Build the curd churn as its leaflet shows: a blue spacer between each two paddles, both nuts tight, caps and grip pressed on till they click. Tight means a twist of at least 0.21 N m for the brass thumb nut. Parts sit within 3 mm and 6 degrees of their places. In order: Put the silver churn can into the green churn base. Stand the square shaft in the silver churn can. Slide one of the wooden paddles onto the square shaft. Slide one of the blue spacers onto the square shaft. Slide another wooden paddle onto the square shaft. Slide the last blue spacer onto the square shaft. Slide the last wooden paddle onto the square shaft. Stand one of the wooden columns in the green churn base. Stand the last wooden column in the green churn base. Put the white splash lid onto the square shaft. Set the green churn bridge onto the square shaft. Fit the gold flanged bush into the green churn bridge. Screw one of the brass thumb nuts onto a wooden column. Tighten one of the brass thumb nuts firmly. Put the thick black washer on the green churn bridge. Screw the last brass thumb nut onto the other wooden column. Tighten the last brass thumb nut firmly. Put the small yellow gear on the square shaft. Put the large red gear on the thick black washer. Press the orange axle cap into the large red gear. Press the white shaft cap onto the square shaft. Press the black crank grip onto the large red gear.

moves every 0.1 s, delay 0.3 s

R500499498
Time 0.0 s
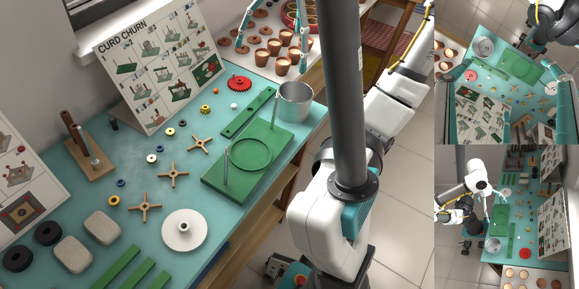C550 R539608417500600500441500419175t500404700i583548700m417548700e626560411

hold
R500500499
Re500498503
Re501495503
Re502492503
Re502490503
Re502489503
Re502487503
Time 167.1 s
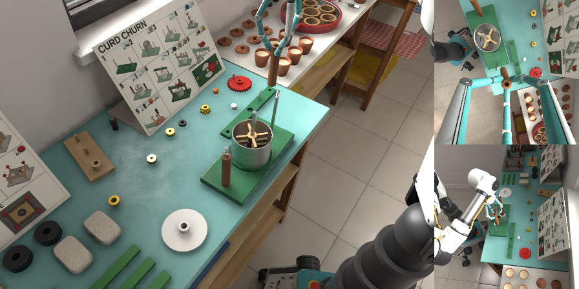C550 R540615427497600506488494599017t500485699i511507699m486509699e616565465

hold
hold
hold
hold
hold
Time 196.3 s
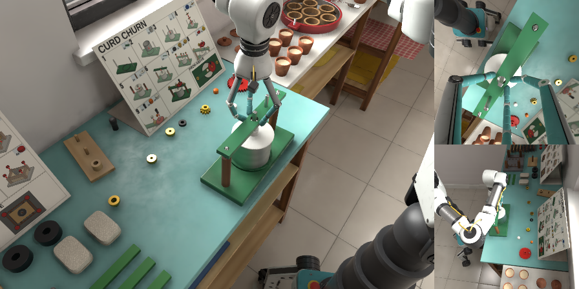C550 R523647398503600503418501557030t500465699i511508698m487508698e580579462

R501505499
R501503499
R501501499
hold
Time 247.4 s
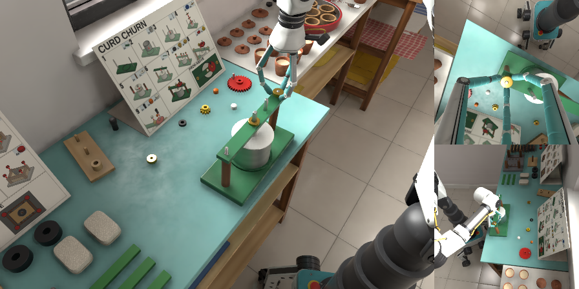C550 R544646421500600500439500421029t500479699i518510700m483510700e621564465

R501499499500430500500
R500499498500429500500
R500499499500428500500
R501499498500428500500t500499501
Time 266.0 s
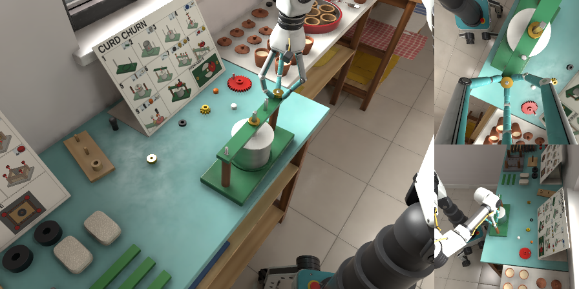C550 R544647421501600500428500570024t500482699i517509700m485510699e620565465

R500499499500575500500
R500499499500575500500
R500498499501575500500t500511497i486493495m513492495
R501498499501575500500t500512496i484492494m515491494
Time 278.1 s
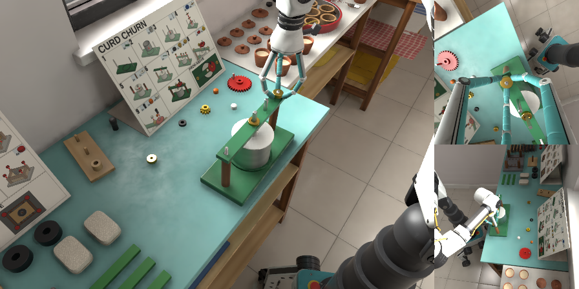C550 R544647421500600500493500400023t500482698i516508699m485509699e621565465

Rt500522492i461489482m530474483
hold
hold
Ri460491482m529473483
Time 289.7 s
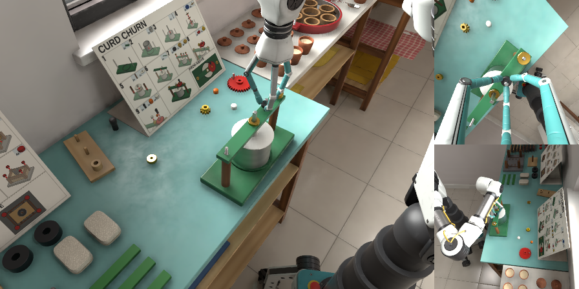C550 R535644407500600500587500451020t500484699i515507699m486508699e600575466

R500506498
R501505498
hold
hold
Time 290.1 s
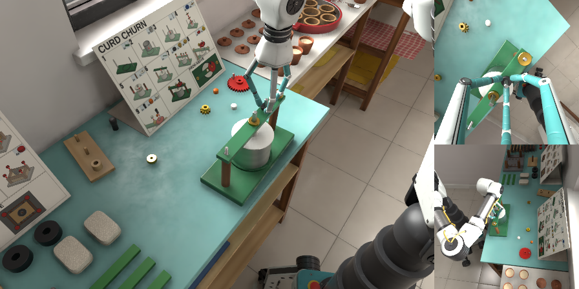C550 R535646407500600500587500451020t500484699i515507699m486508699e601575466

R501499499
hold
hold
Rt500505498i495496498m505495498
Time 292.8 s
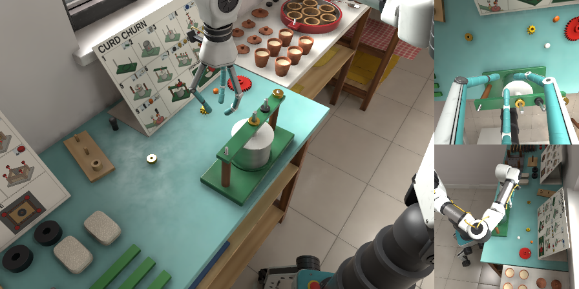C550 R501643402501600500593499537037t500475699i522512699m478512699e570582458

R440541489500456502500t500499500i501501500m498501500
R441542489500456502500
R443544489500455502500
R445544489500455501500
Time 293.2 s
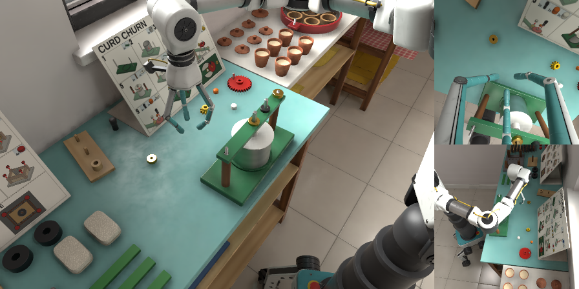C550 R479658398501600499560500580040t500474699i523513699m477513699e552589447

R452542491501460501500
R463538492500469502500
R476529495500480502500
R488517498500489502500
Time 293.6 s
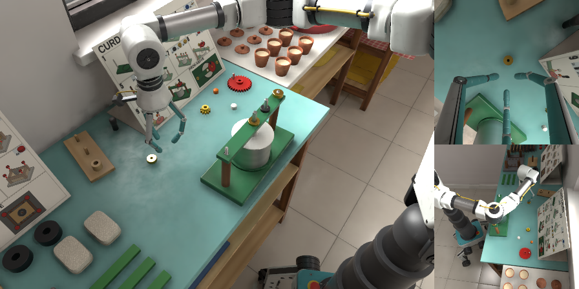C550 R461672395502600500516500599042t500473699i523514699m476514699e540593435

hold
hold
hold
hold
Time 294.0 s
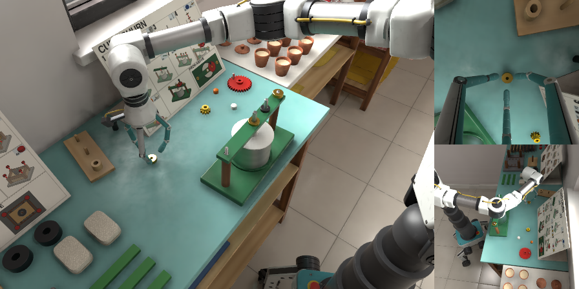C550 R455679394501600500499500600042t500473699i523514699m476514699e536596430

R502504499
R502510499
R502514499
R501513499
R500508499501500501500
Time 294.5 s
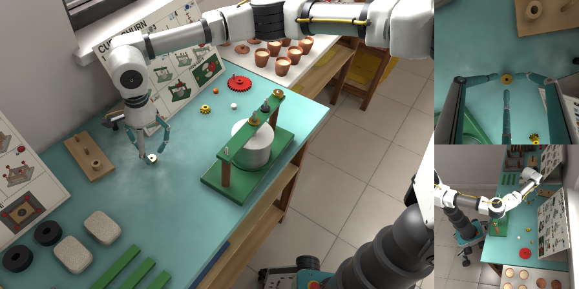C550 R455680394500600500498500600042t500473699i523514699m476514699e536596430

hold
hold
Rt500502500i498499500m502499500
R501499499500500500500t500504500i496498500m503498500
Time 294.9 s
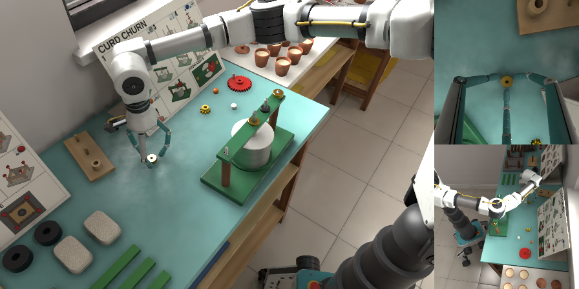C550 R455684394500600500498500600042t500473699i523514699m476514699e536598429

Rt500504500m503498500
Rt500504500i497498500m503498500
Rt500504500i497498500m503498500
Rt500504500i497498500m503498500
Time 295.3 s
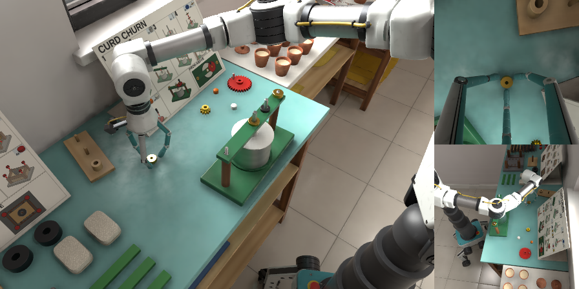C550 R455685394500600500498500600036t500476699i521512699m478512699e536598429

Rt500504500i497498500m503498500
Rt500499500i497498500m503498500
Rt500501500i499499500m501500500
Rt500507498i493495498m507496498
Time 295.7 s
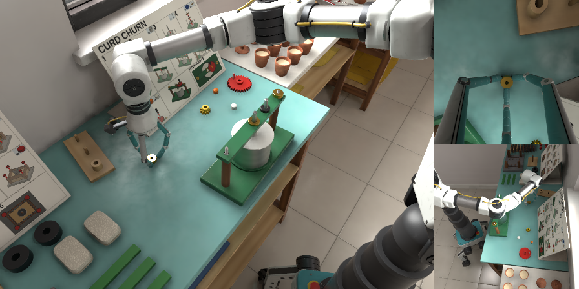C550 R455685394500600500498500600027t500481700i517510700m482510699e536598429

Rt500512496i486492495m513493495
Rt500514495i482490493m517490493
hold
Rt500512496m516490494
hold
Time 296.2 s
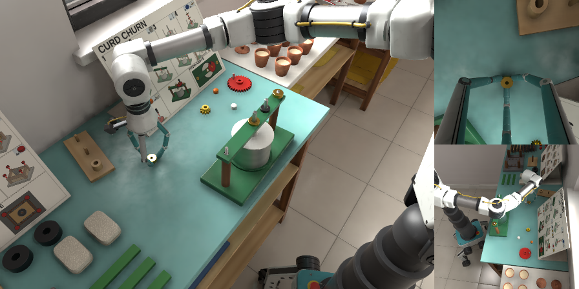C550 R455685394500600500498500600024t500483699i516510699m483510699e536598429

R502497499500499500500
R506489497500495500500
R511479495500488500500
R521469490500475500500
R531463485500461500500
R540459482500450500500
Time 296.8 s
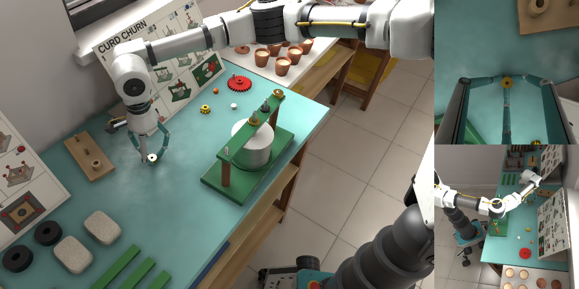C550 R456684394500600500496500600024t500483698i516510699m484510699e537597430

R545457479500444499500
R548456478500442499500
R550456477500440499500
R551455477501440499500
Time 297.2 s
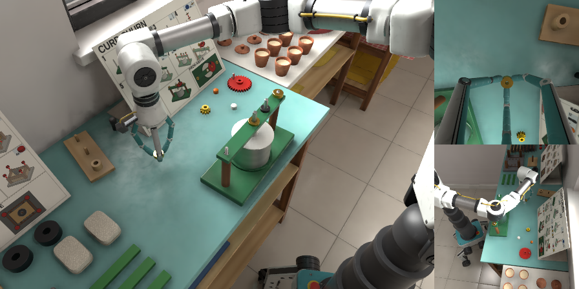C550 R465673389499600500456499590024t500483698i516510699m484510699e542592437

R551454477501440499500
R549455478501440499500t500511497m517491494
R548456478500440498500
R546459479500441498500
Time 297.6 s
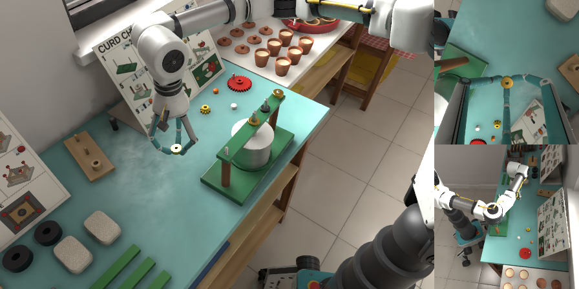C550 R480659383499600500410499544024t500483698i516510699m483510699e547586443

R544463480500444499500
R539470482500452499500
R533478485500463499500
R523486489500477499500
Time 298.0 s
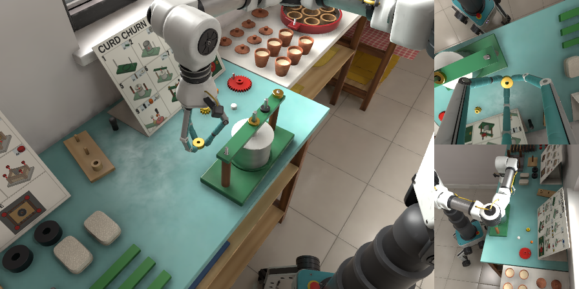C550 R493647377499600500401499488024t500483699i516510699m484510699e549581446

hold
hold
hold
hold
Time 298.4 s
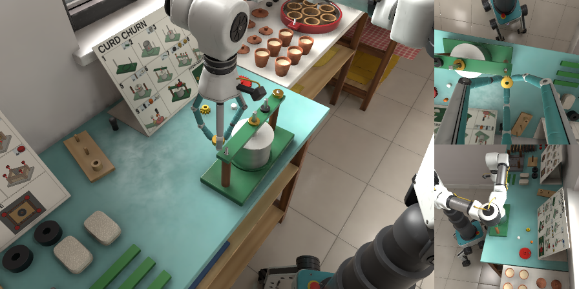C550 R504639372499600500416499446024t500483699i516510699m484510699e550578447

hold
R502499498i482491493
R504499498
R506499497
R507500497
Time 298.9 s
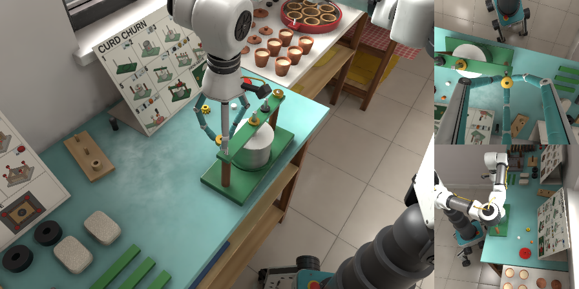C550 R505639371500600500418499443024t500483699i516510699m484510699e550578447

R507501497
R507502497
R506503497
R504504498
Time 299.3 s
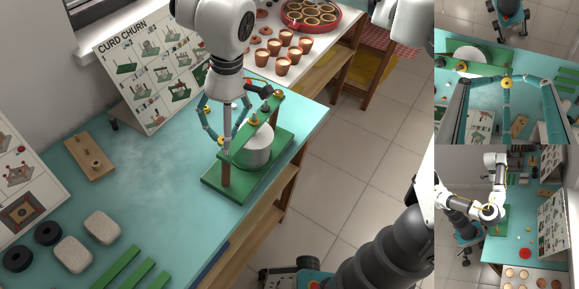C550 R507639371500600500418499443024t500483699i516510699m484510699e550578447

R502505498
R501506499
R501506499
R501506499
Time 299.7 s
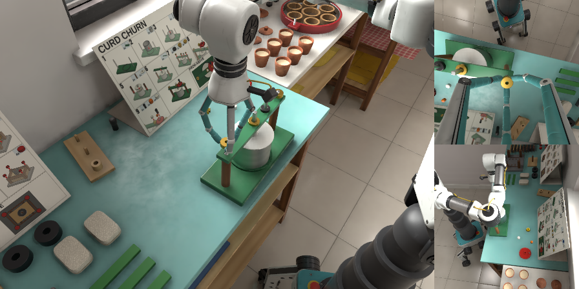C550 R508640370500600500418499443024t500483699i516510699m484510699e550579447

R501506499m517492494
R501506499
R501506499
R501506499
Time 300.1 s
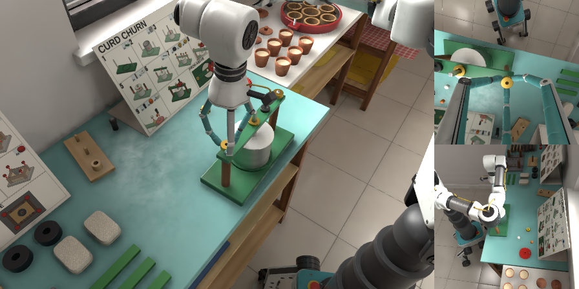C550 R508643370500600500418499443024t500483699i516510699m484510699e551580448

hold
R501502498
hold
hold
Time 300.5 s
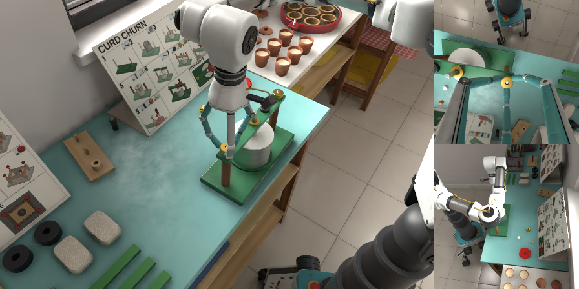C550 R508645371500600500418500443024t500483699i516510699m484510699e551581448

R501499499
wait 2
R501499499501513500500
R501499498501528499500
R501499498501546499500e499499499
R501499498501558500500
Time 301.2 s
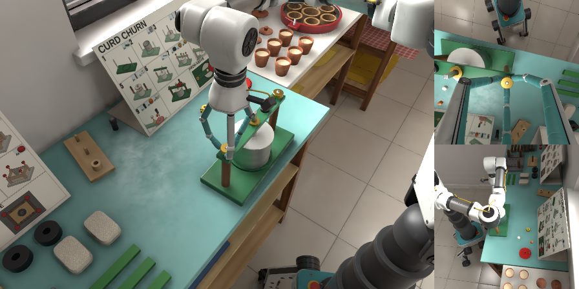C550 R508645371500600500418499443024t500483699i516510699m484510699e551581448

R501499498501566500500
R501499498500569501500
R501499498500570501500
R501499498500571501500
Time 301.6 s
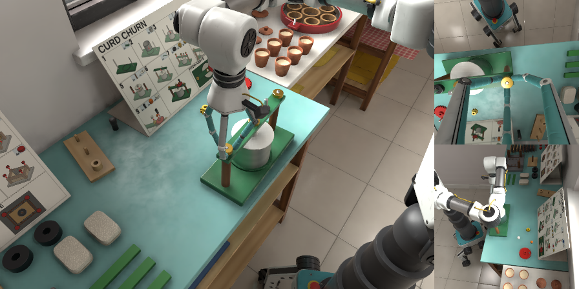C550 R508645370500600500402500480024t500483699i516510699m484511699e550581447

R501499498500571500500
R500499498500571500500
R500499498500571500500e502502501
R500499498501571500500t500510497i481492493m516490494
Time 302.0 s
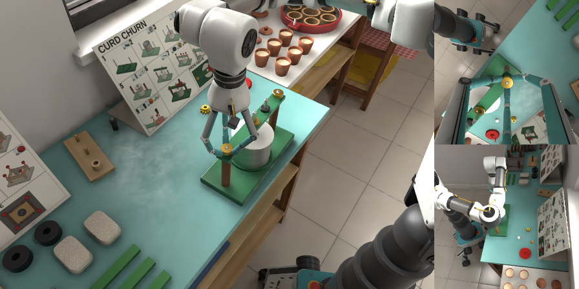C550 R508645370500600500415500552024t500483699i516510699m484511699e550583447

R500499499501571501500
R501499499501571501500
R501499499500571501500
R501499499500571500500
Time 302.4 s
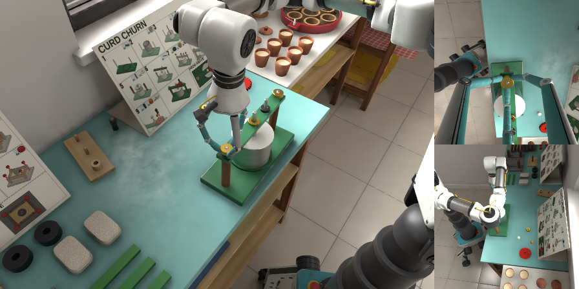C550 R508646370500600500476500597024t500483699i516510699m484511699e550584446

R501499499500571500500
R501499499500571500500e503502502
R501499499500571501500
R501499499500571501500
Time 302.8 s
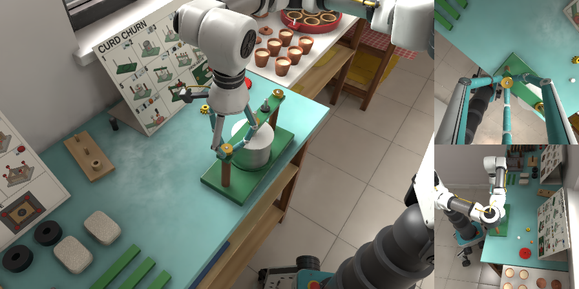C550 R508646370500600500550500586024t500483699i516510699m484510699e550585446

R501499499501571500500
R501499499500571500500
R501499499500571500500
R501499499500571500500
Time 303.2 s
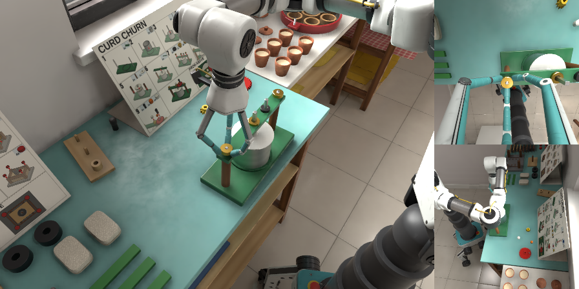C550 R508646370500600500596500527024t500483699i516510699m484510699e550586446

R501499499501571500500
R501499499501572500500
R501499499501572501500
R502499499500570501500e505504502
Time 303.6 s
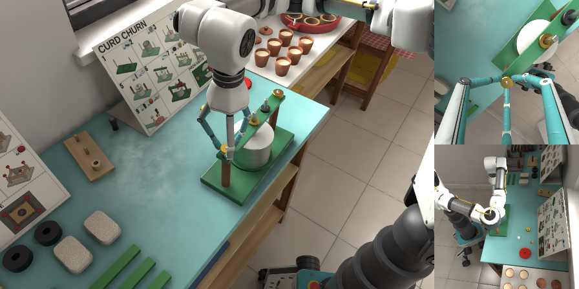C550 R508646371500600500582500443024t500483699i516510699m484510699e550589446

R501499499500563501500
R501499498500553500500t500508498i486494495m512493496
R501499498500535500500t500503500i495498499m504498499
R501499497500517500500t500499500i501500500m499500500
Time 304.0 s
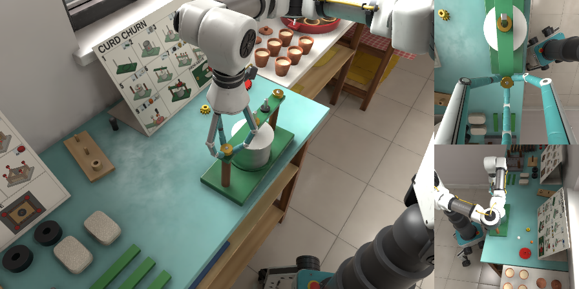C550 R508646371500600500520500402024t500483699i516510699m484510699e551590446

R501499498500498500500i501501500m499501500
R501499498500482500500t500499499i501502500m498501500
R501499498500463500500t500498500i502502500m498501500
R501499498500447500500t500497500i503502500m497502500
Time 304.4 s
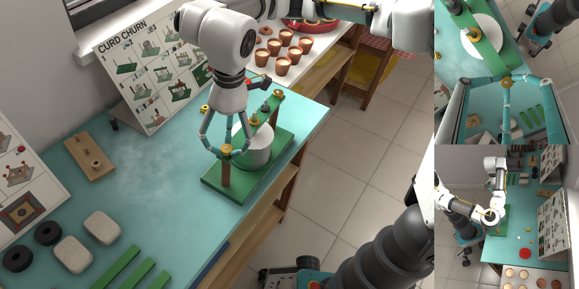C550 R508646371500600500483500401026t500481699i517510699m483511699e551591445

R501499499500436500500t500497500m499501500
R501499499500430500500t500499500e503492504
R501499499500428500500t500498500i501500500m499500500
R501499499500428500500i501500500
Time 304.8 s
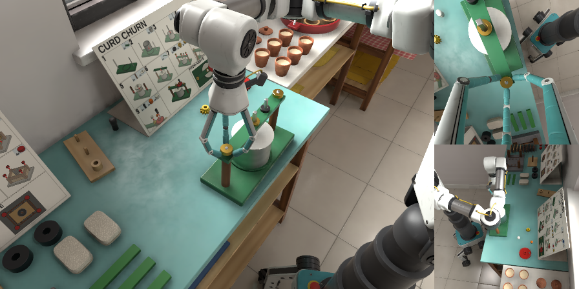C550 R508646370500600500523500403034t500478699i520512699m480512699e551590445

R501499499500428500500i501500500
R501499499500428500500i501500500
R500499499500428500500m499500500
R501499499500428500500
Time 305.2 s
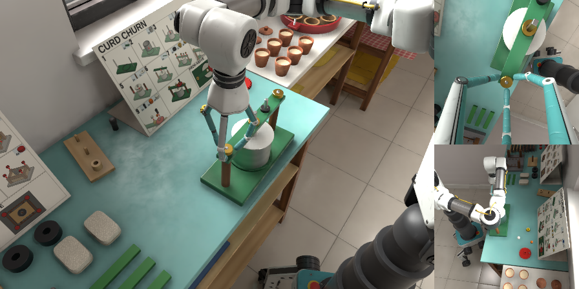C550 R508646370500600500579500439036t500476699i521513699m479513699e551588446

R501499499500428500500
R501499499500427500500e502492503
R501499499500427500500
R501498498500428500500
